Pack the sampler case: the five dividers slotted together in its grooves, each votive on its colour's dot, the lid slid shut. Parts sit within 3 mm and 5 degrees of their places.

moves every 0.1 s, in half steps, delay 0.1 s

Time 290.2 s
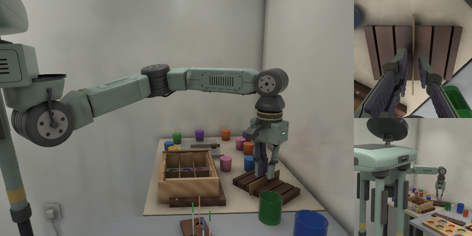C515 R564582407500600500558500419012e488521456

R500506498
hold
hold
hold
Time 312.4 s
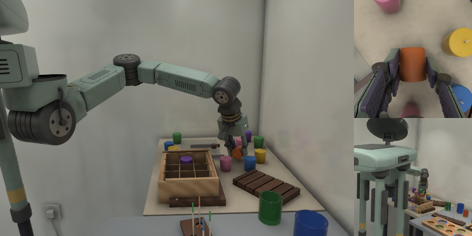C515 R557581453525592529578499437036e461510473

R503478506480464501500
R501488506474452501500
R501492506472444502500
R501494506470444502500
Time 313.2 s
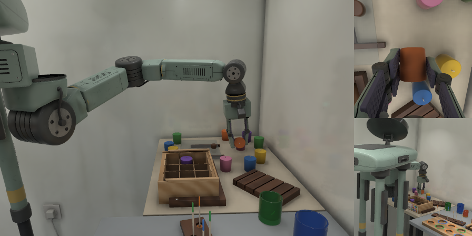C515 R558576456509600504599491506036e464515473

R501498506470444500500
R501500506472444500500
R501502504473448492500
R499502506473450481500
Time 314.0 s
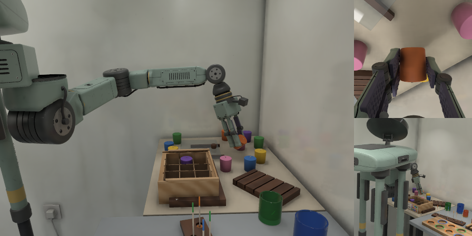C515 R558577458541588478562491578036e443526483

R495512505477454463500
R495512505477454463500
R495514505479454462500
R494512503479456462500
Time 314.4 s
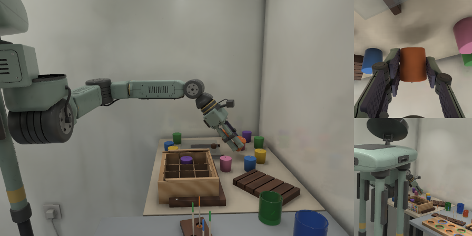C515 R557579459567572482534492594036e425535485

R496510501481462466500e445576495
R496508503484470474500e462590489
R498504502490482487500e479556493
hold
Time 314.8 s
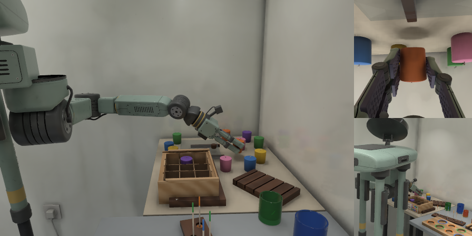C515 R556581460584554493508500600036e416549484

hold
hold
R500506502
R500512502
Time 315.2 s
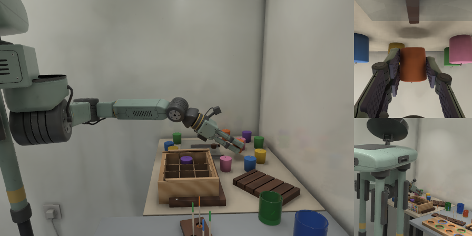C515 R556581460584554494507501600036e416550484

R500516500
R500516500
R500514500
R500514500
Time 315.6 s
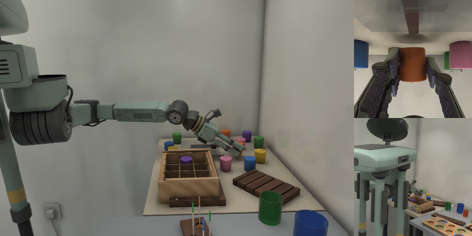C515 R556584460584554494507501600036e416552484

R500514500
R500514500502500500520
hold
R500504500
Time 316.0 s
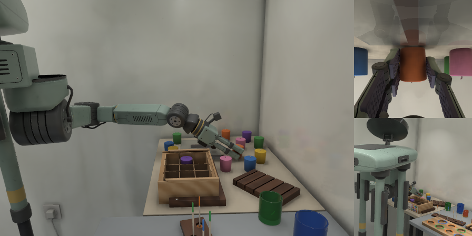C515 R556587460584554494507500600040e416554483

hold
hold
hold
hold
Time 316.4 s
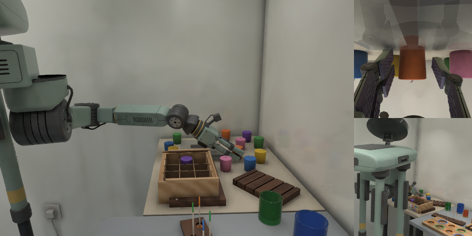C515 R556587460584554494507500600056e416554483

hold
R500494500
R500476500
R500454500500500500495
R502442500498500502500
R506444499499498506500
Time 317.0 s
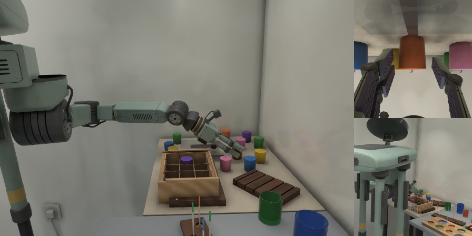C515 R556581460584554494507500600055e417549484

R506464501499498526500
R504482501500496546500
R502488500501496556500
R502490498502496558500
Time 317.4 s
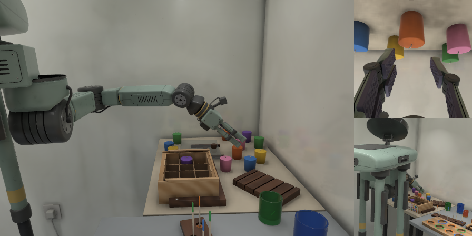C515 R557574460569572496505501600051e429530485

R502490500500496561500
R504490499500494561500
R504490499502494558500
R504490499501496556500
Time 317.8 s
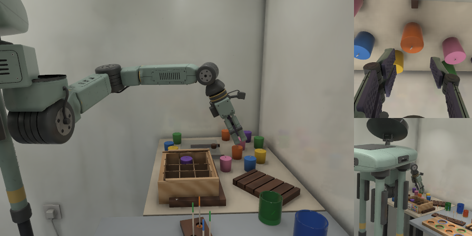C515 R558572460528596499500501600051e452516478

R502492500500496548500
R502492500501496538500
R500496500503498522500
hold
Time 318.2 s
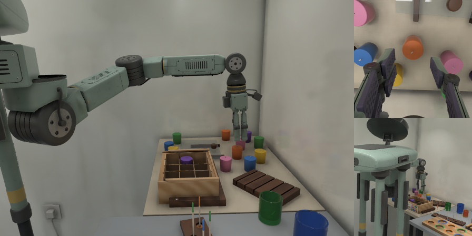C515 R558570460501600499498501600051e468512470

hold
hold
hold
R500518500
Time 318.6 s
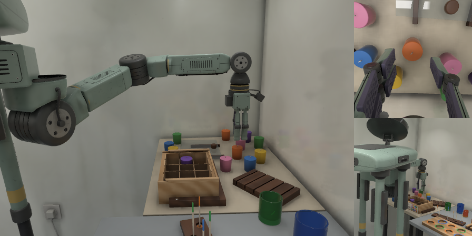C515 R558570460500600500498500600051e468512470

R498536500
R498542500
R498538498
R500532500
